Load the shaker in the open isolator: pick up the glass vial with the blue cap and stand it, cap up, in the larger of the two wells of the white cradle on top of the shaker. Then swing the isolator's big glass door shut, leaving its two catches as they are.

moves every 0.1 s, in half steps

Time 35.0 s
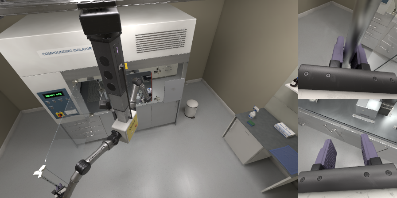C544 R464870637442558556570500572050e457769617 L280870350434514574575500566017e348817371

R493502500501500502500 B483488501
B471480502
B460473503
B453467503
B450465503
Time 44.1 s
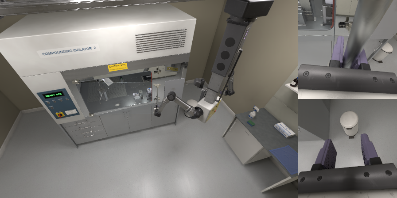C544 R781870675472558577594500534050e767769659 L522870608499514599600500501017e566796577

L497498610500508500500e549544604
L495498610500508500500e550554599
L492498609500508500500e551558589
L489498609500508500500e543562575
L486498608500508500500e529552550
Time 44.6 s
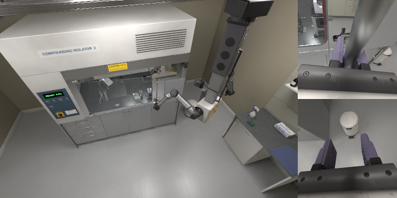C544 R781870675472558577594500534050e767769659 L522870639506514599600500494017e580809602

L482498606500508500500e518548534
L481498597500506500500e511550527
L482498584500506500500
L484498559
L486498536500502500500
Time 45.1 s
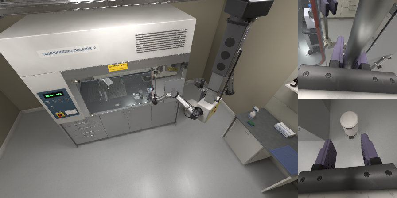C544 R781870675472558577594500534050e767769659 L519870664512514598599500488017e583821609

L487500521
L490498517
L488498515
L488498515500502500500e497516499
L488498515e497522502
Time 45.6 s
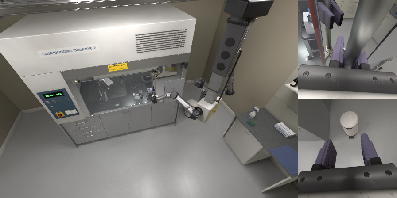C544 R781870675472558577594500534050e767769659 L518870670512514598599500487017e582824609

L488498515500502500500e497524502
L491498508e497512499
hold
hold
hold
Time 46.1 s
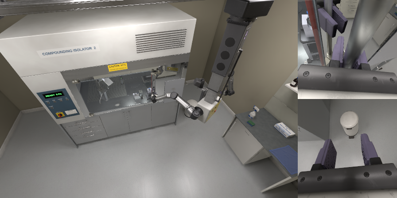C544 R781870675472558577594500534050e767769659 L518870674514514598599500486017e582827610

L493498493500500500529
hold
hold
hold
hold
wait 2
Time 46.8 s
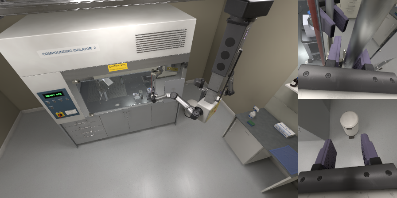C544 R781870675472558576594501534050e767769659 L517870673514513598599500486030e582827609

hold
hold
hold
L498502497
L495502479
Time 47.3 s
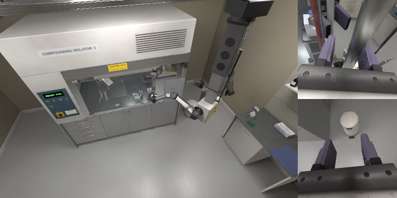C544 R781870675472558577594501534050e767769659 L517870672514514598599500486046e582827609

L495500457
L491498433494498502500
L487498420489500502507
L486498415481500503500
L486500415473500504512
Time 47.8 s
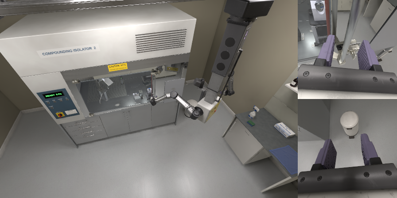C544 R781870675472558577594501534050e767769659 L514870653512524596599501487052e581822608

L489496423471500503500
L491498429471500503503
L492498445476502504500
L495498460485502503500
L497500478491500501500
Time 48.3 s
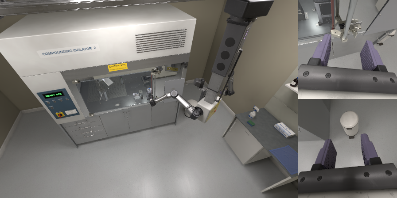C544 R781870675472558577594501534050e767769659 L512869638512543589599500487059e582818607

hold
hold
hold
hold
hold
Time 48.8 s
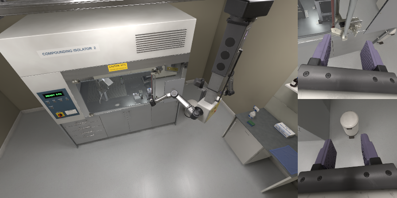C544 R781870675472558577594501534050e767769659 L512869637512544589599500487059e582818607

hold
hold
hold
hold
hold
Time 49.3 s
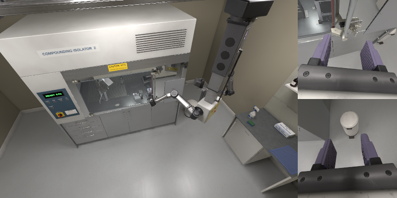C544 R781870675472558577594501534050e767769659 L512869637512544589599500487059e582818607

done
